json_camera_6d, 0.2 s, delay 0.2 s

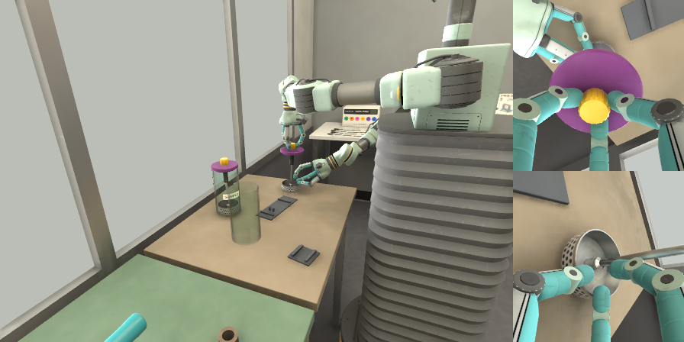R 190 42 1254, -84 48 25, -19 -70 68, 18, tips 0 -14 143, 18 10 146, -13 11 144. L 149 -113 1201, 5 94 34, -49 32 -81, 23, tips 0 17 146, 21 -14 146, -15 -7 146. Base. Camera 520, -5 -94 -34
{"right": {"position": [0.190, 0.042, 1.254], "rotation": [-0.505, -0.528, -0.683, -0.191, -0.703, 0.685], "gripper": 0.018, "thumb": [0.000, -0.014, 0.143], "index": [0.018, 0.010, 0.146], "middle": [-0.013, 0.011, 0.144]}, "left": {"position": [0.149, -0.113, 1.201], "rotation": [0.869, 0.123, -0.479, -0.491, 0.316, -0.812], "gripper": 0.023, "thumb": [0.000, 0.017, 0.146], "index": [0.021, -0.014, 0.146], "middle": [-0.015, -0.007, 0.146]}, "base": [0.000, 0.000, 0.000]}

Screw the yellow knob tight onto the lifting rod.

{"right": {"position": [0.192, 0.049, 1.258], "rotation": [-0.514, -0.521, -0.682, -0.195, -0.703, 0.684], "gripper": 0.026, "thumb": [0.000, -0.021, 0.146], "index": [0.017, 0.011, 0.146], "middle": [-0.018, 0.010, 0.146]}, "left": {"position": [0.149, -0.111, 1.201], "rotation": [0.003, 0.338, -0.941, -0.999, 0.047, 0.013], "gripper": 0.008, "thumb": [0.000, 0.006, 0.141], "index": [0.005, -0.002, 0.138], "middle": [0.001, 0.000, 0.138]}, "base": [0.000, 0.000, 0.000]}
